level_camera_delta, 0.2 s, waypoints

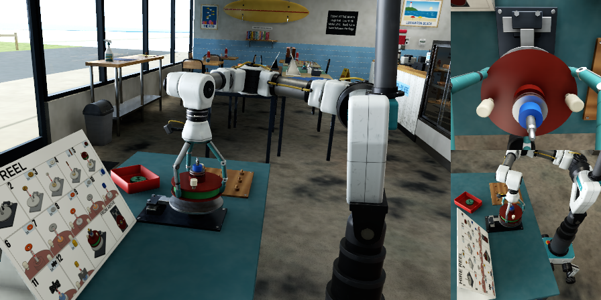R -66 440 1049, 0 100 2, 63 -1 78, 132, tips 0 -68 199, 63 40 199, -64 40 198. Base. Camera 540, 1 29 96, 100 -5 0

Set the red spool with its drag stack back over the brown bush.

R500500499498500500486t500540498i439470493m562469493 B500500500
